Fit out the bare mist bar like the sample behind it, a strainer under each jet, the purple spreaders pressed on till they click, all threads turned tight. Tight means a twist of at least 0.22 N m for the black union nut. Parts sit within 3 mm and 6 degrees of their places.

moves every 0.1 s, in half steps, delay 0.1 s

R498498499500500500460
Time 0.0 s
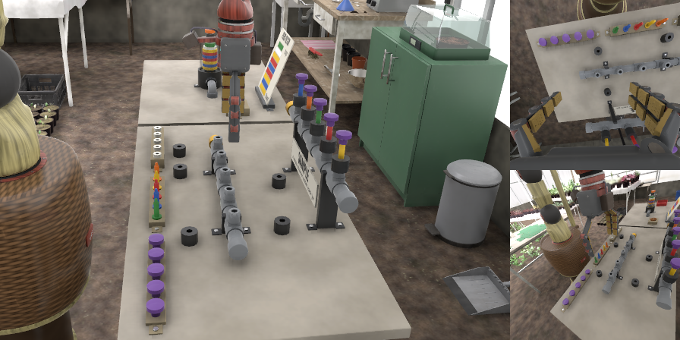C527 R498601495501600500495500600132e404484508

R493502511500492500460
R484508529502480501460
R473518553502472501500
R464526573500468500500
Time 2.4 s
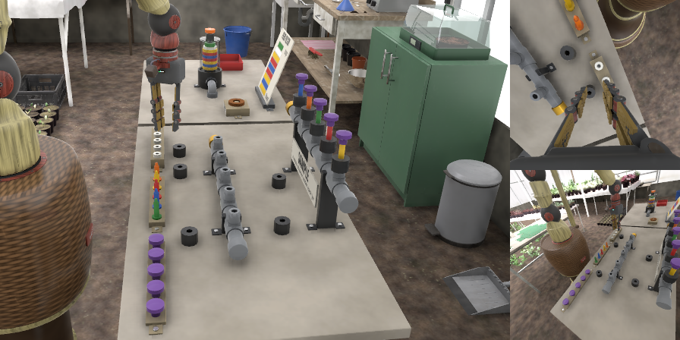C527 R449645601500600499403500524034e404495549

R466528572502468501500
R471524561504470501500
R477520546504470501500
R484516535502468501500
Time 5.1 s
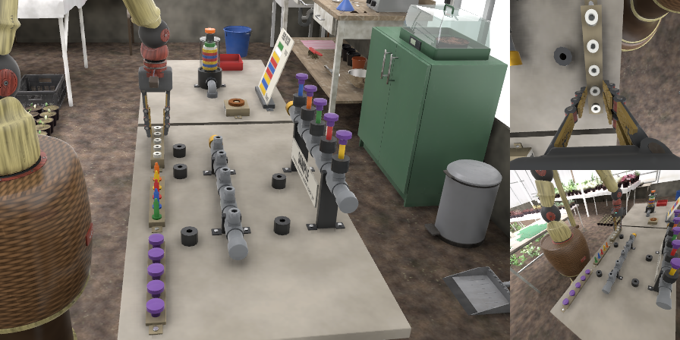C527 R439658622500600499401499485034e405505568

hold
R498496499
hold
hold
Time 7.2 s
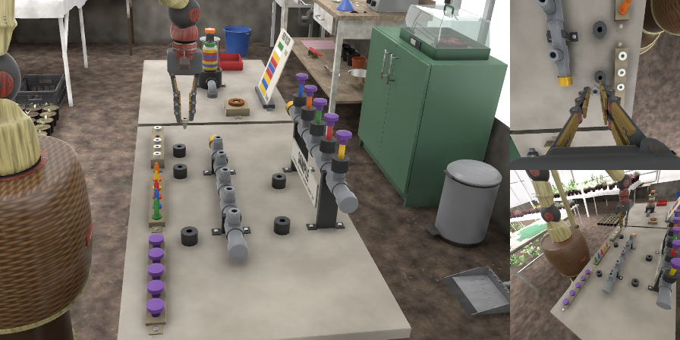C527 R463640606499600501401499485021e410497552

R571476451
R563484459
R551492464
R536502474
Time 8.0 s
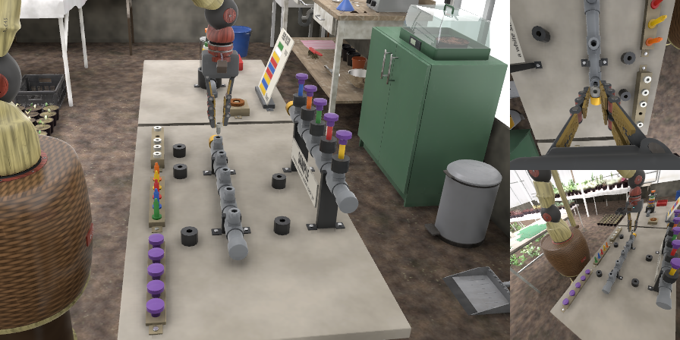C527 R486637593500600500401500485021e420499547

hold
hold
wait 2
R495498495
R494498492
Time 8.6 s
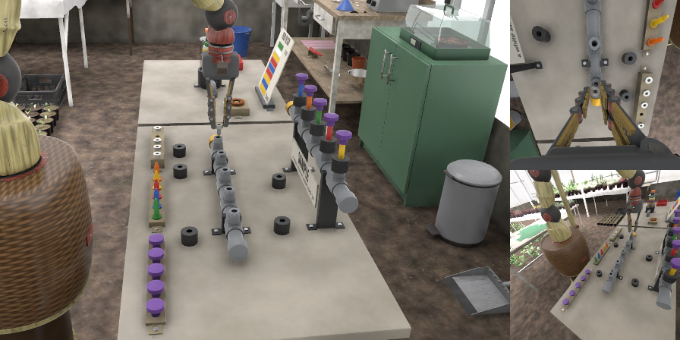C527 R486638593500600500401500485021e420499547

R494500492
R496502493
R497506495
R499510498
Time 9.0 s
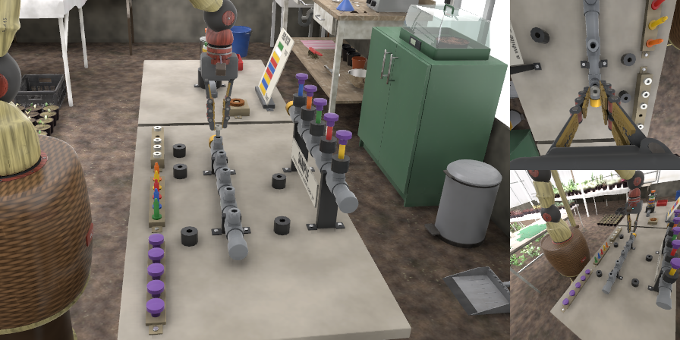C527 R485638592500600500401500485021e420499546

R498512499
R498514499
R499512498
R499512498
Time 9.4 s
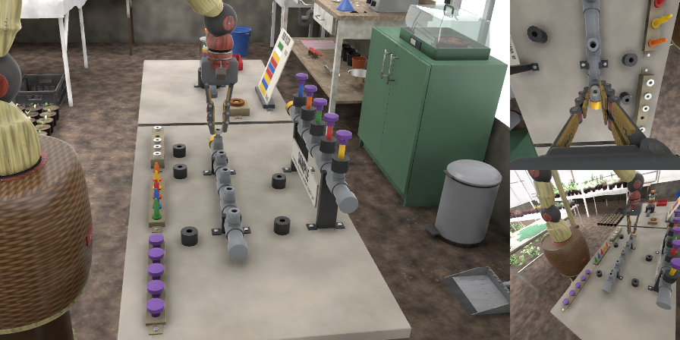C527 R485642592500600500401500485021e421501548

R499508498
R497506497
hold
hold
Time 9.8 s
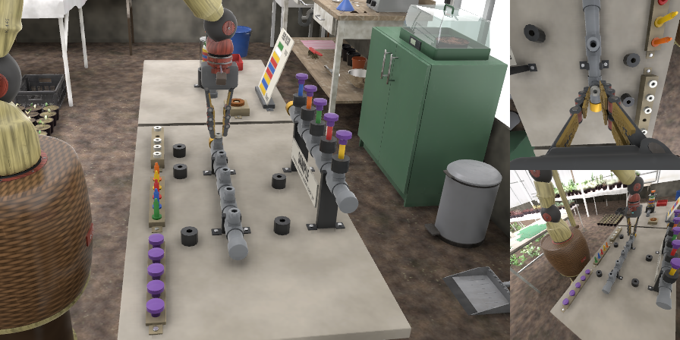C527 R485644592500600500401500485021e422502548

hold
R499498498500500500513
hold
hold
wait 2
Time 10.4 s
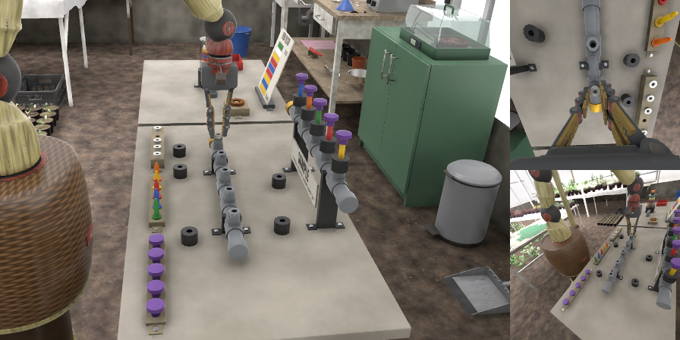C527 R485644591500600500401500485021e422502548

hold
hold
hold
hold
hold
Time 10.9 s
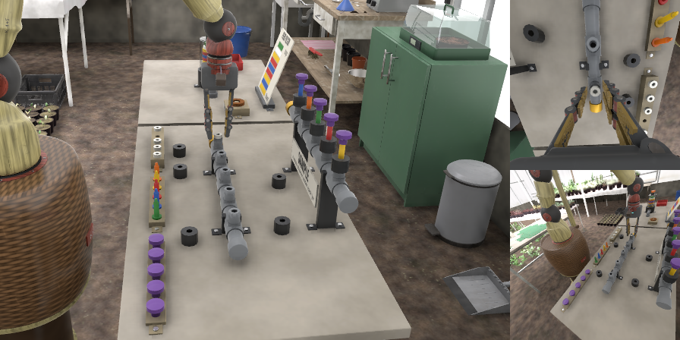C527 R485645591500600500401500485034e422502548

R498484499
R496472499
R488470507
R474476518
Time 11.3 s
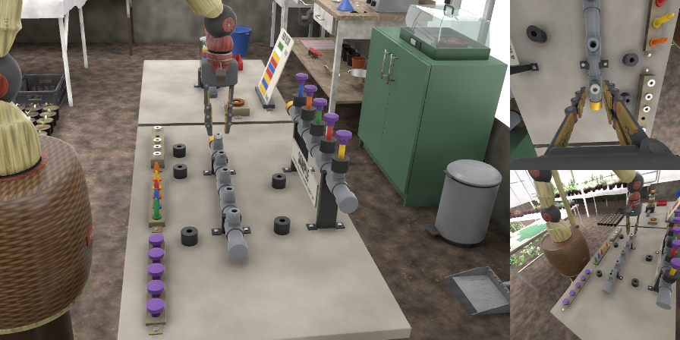C527 R485641592500600500401500485034e421501548

R455488536
R439500550
R428512559
R425518563
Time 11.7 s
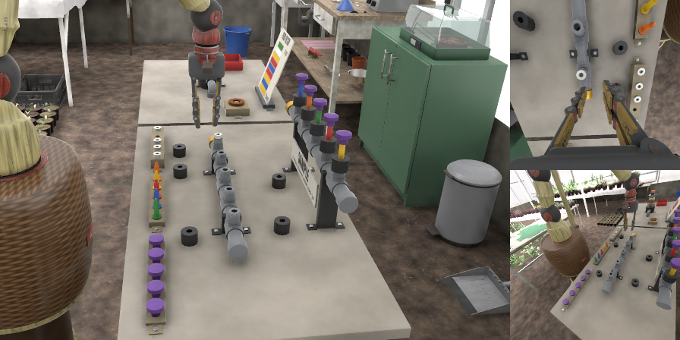C527 R474640601500600500401500485034e416499550

R424520560
R424520560
R426520561
R426520561
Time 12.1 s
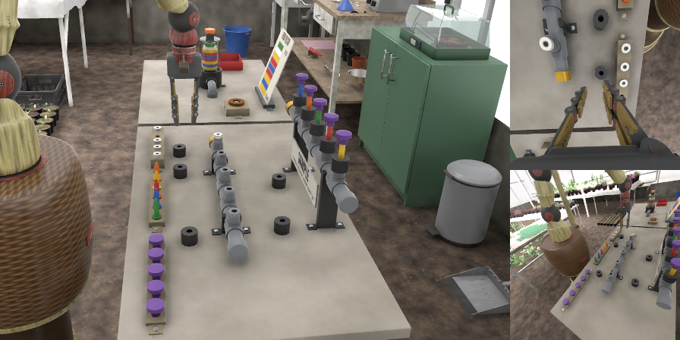C527 R458645614500600499401500485034e411500557

R431520558
R436518551
R447514544
R455512536
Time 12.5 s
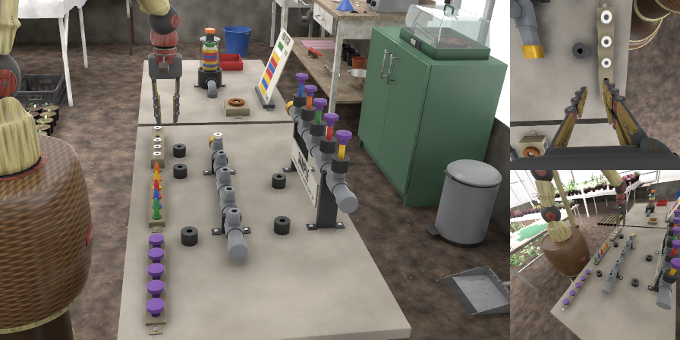C527 R444650627500600499401500485034e406503565

R466512526
R476510518
R485506510
R491502504
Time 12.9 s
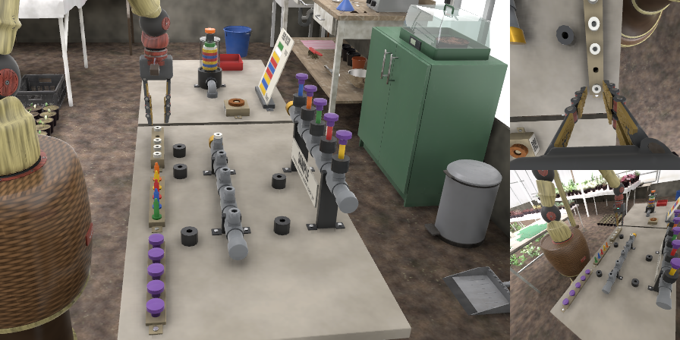C527 R437653633500600500401500485034e403505570

hold
hold
hold
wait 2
R499506498
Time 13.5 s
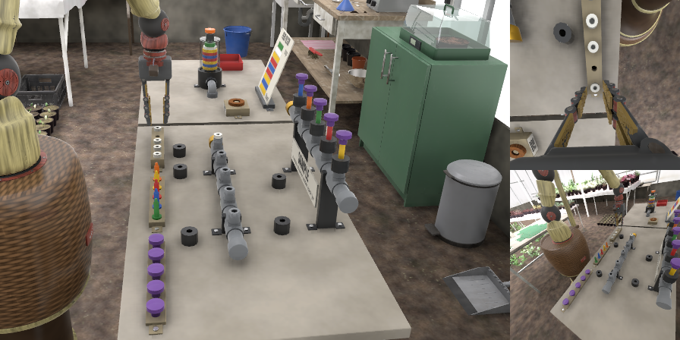C527 R437654633500600500401500485034e403506571

R498516499
R498520499
R500516500501500498484
R499510498
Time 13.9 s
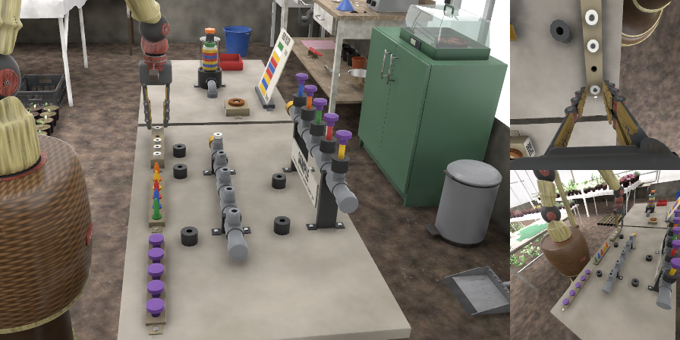C527 R437657633500600500401500485034e404508573

R499506498
hold
hold
hold
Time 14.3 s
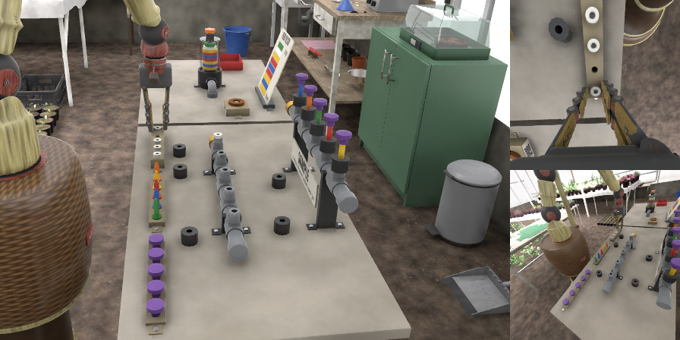C527 R437659633500600500401500485025e404509574

hold
hold
R499496498500500500496
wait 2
R499488498
R499478498
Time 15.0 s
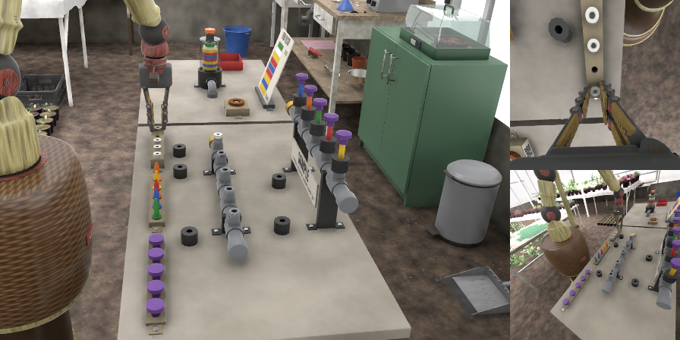C527 R437659633500600500401500485020e404509574

R498466499
R499458496
R508454486
R520458470
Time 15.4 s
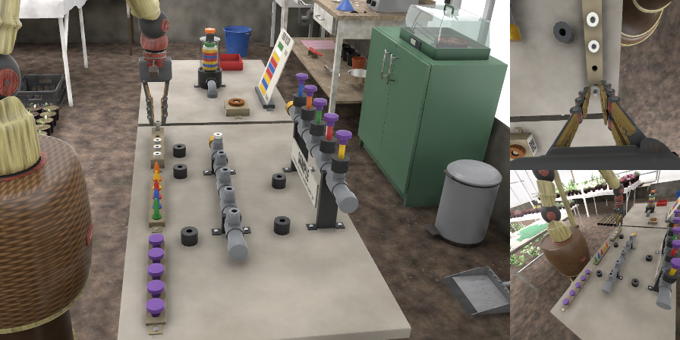C527 R437653633500600500401500485020e403506571

R539462446
R555466428
R562472415
R565476414
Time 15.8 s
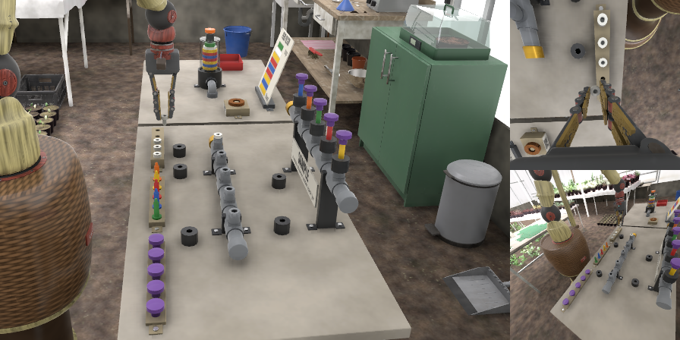C527 R445645623500600501401500485020e404500561

R565476414
R564476416498500499500
R565478414
R567478414
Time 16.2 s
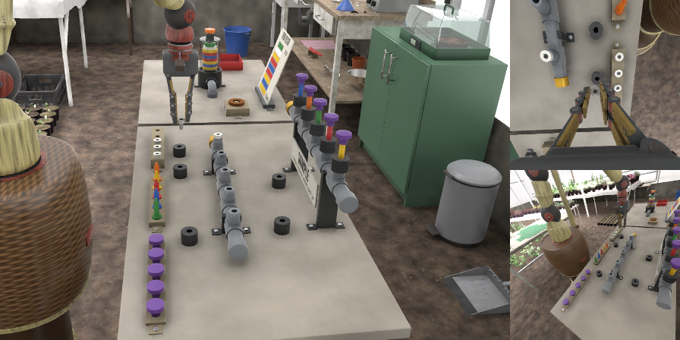C527 R460641605499600501401500485020e408497551

R567476414
R564476416
R561478421
R557482428
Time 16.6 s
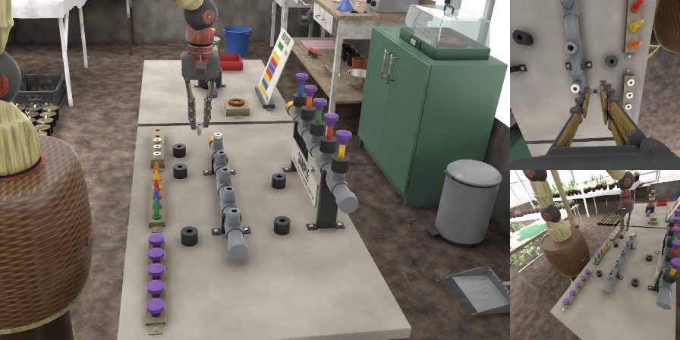C527 R474636587499600501401499485020e412495542

R548490438
R539496448
R527506462
R517512474
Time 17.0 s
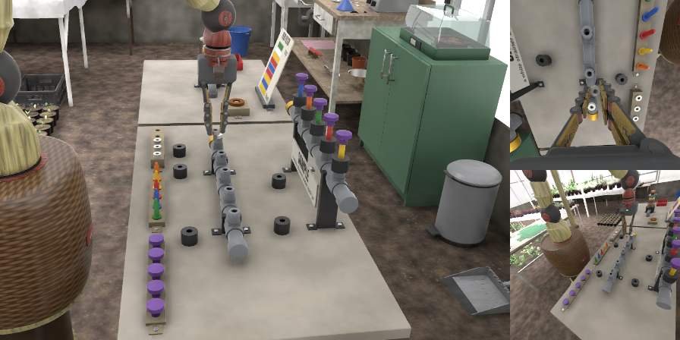C527 R485635573500600500401500485020e416495537

R510510486
R503504495
R499500498
hold
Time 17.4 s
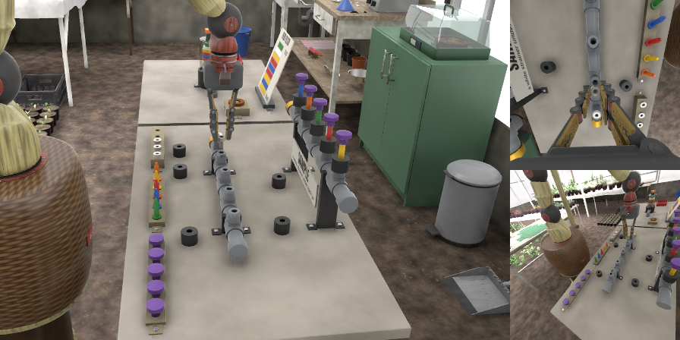C527 R489637570500600500401500485020e419496536

hold
hold
hold
R498498493
R499500489
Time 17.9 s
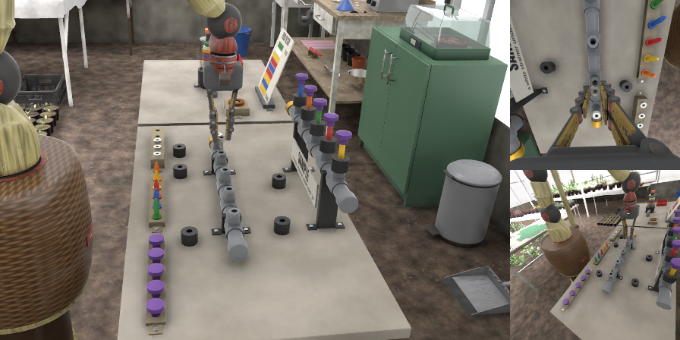C527 R488637570500600500401500485020e419496536

R499504487
R500506492
R499508496
R499510498
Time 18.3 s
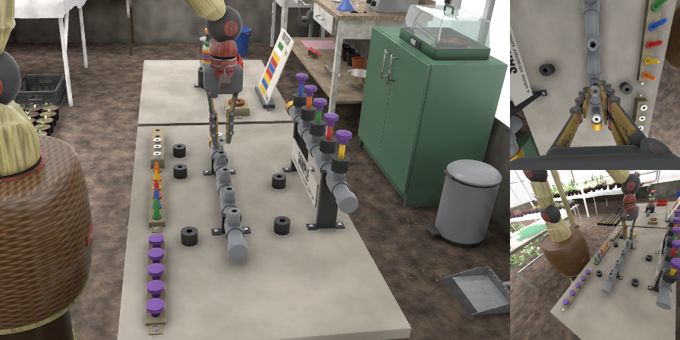C527 R489639568500600500401500485020e420497536

R499512498
R499514498
R497514497
R497512497
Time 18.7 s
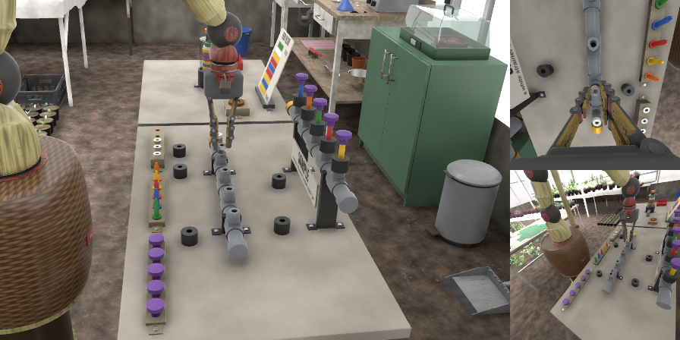C527 R489642568500600500401500485020e421498537

R498508499
R498504499
hold
R497498497502500501500
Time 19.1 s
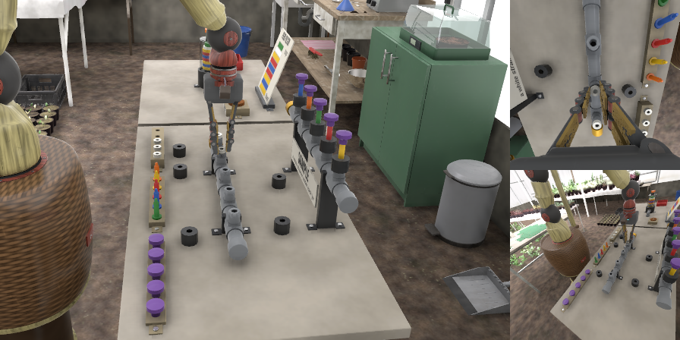C527 R489645568500600500401500485020e423499537

hold
hold
R499496498500500500514
hold
hold
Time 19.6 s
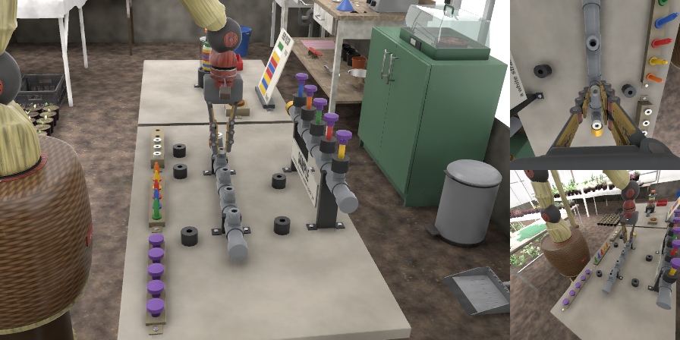C527 R489645568500600500401500485020e423499537

hold
hold
hold
hold
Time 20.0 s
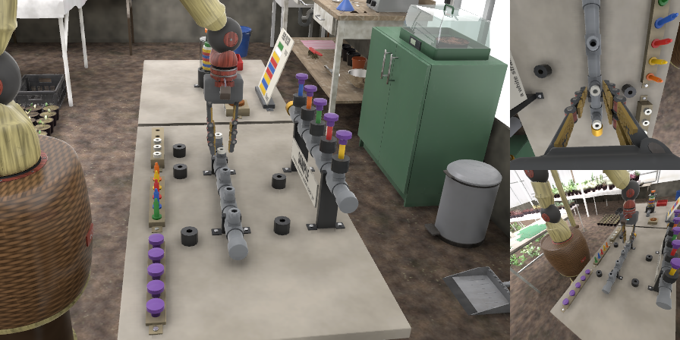C527 R489645568500600500401500485034e423499537

hold
R496486499
R496474501
R488470507
R474476518
